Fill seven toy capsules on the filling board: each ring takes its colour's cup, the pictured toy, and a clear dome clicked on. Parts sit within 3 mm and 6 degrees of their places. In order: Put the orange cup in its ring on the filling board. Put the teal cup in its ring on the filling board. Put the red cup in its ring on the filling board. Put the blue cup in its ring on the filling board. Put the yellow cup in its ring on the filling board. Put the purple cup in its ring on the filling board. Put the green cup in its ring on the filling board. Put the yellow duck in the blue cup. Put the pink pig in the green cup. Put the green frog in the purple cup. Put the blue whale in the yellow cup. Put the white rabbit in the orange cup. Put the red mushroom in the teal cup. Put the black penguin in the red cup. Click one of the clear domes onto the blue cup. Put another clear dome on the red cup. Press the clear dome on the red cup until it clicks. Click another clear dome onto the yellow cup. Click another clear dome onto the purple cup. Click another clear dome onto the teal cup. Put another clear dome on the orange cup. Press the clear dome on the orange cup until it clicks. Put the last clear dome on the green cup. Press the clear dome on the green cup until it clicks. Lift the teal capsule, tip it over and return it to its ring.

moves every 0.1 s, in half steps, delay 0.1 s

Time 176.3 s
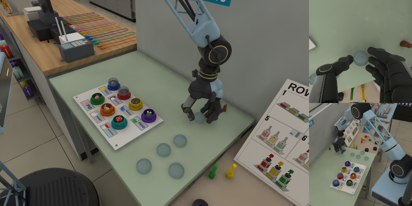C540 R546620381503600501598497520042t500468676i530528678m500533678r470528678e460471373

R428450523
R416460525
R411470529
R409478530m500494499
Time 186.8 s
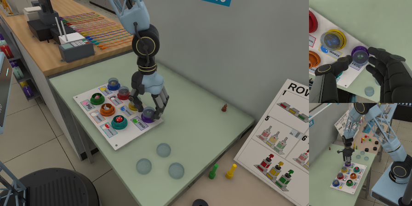C540 R498621384503600499595497469045t500465675i530529678m500533678r470529678e437453382

R500498500t500499500i500501500m500501500
Rr500501500
R500494500t500499500i500502500m500501500r500502500
R500486500t500499500i500502500m500501500
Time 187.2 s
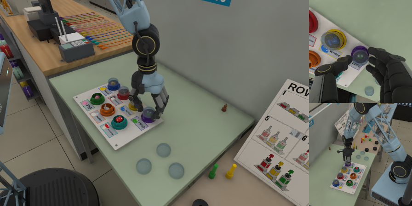C540 R498621384503600499595497469047t500464675i530529678m500534678r470530678e436452382

R500474500t500497500i500504500m500503500r500504500
R499466498t500493500i500510500m500506500r500509500
R505464484t500489500i500513500m500509500r500512500
R514466464t500488500i500513500m500510500r500513500
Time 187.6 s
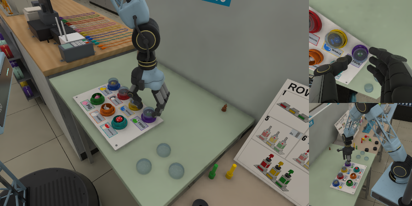C540 R498615384503600499595497469055t500460675i530536678m500538678r470536678e432448380

R524472439t500492500m500507500
R532478422t500496500
R535488413
R534494411
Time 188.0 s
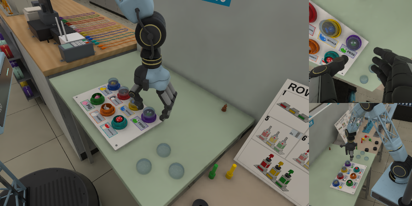C540 R503609370503600499595497469071t500451675i530546678m500546678r470546678e434447371

R536498410
R534502409e528512464
R534508409
R535512413
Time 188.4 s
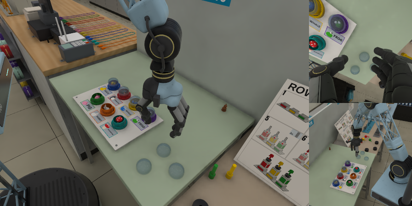C540 R511609350503600499595497469072t500451675i530546678m500546678r470547678e440449362

R534518411
R534524415
R526530431
R519532450
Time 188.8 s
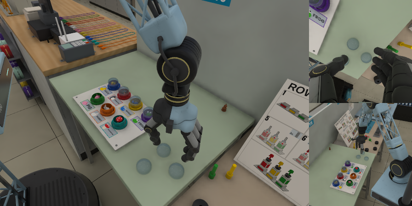C540 R518614332502600500595498469072t500451675i530546678m500546678r470547678e449455352

R513530468
R507526483
R502518493
R499508498
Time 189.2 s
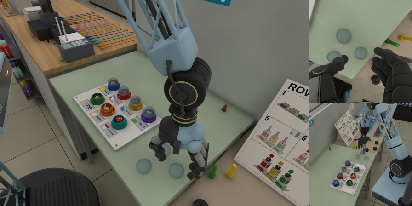C540 R521620325503600499595497469072t500451675i530546678m500546678r470547678e454459349

hold
hold
hold
R500518500t500503500i500497500m500496500r500497500
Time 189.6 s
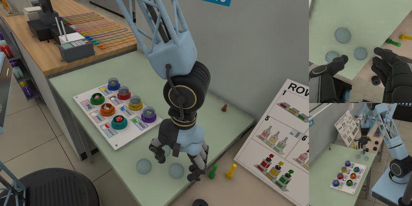C540 R521621325503600499595497469072t500451675i530546678m500546678r470547678e454459349

R500536500t500507500i500493500m500493500r500493500
R502540499t500510500i500490500m500490500r500490500
R500528500t500512500i500489500m500489500r500488500
R499516498t500512500i500488500m500488500r500488500
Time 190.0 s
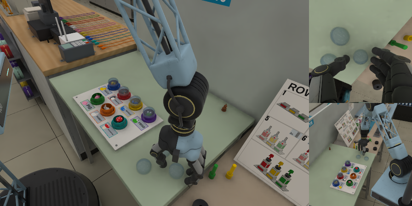C540 R521628326503600499595497469051t500461676i530536678m500535678r470535678e458463348

R499510498t500511500i500489500m500494500r500489500
R500506500t500501500i500495500m500499500r500495500
Rt500501500i500501500m500498499r500501500
Rt500502500i500501500m500495499r500501500
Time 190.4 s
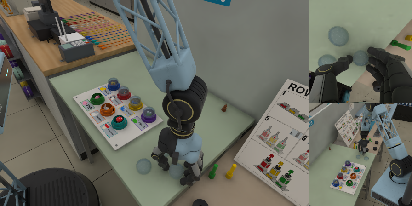C540 R521629325503600499595497469044t500466676i530529678m500533678r470529678e458464348

Rt500505499i500499499m500494499r500499499
Rt500507498i500497499m500493499r500497499
hold
R500502500i500498500m500493499r500498500
R500500500t500506499
Rm500492499
Ri500499500r500499500
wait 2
R500494500
R498484501
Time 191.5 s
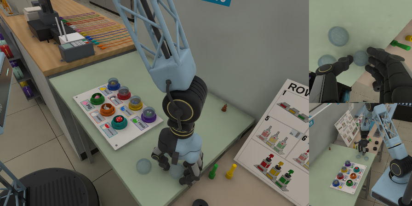C540 R521629325503600499595497469042t500467675i530526677m500533679r470526677e458463348

R495468504
R490454509
R475444525
R457442541
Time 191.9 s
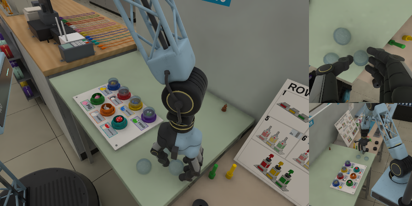C540 R518620328503600499595497469042t500468675i530526677m500533679r470526677e451457350

R442450555t500506499i500499500m500491498r500499500
R436462563
R431472567
R429478567
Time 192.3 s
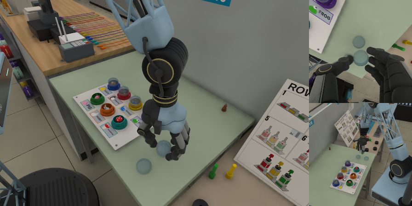C540 R507611339504600499595496469042t500468675i530525677m500533679r470525677e438446357

R428486570
R428490570
R428494570
R427498568
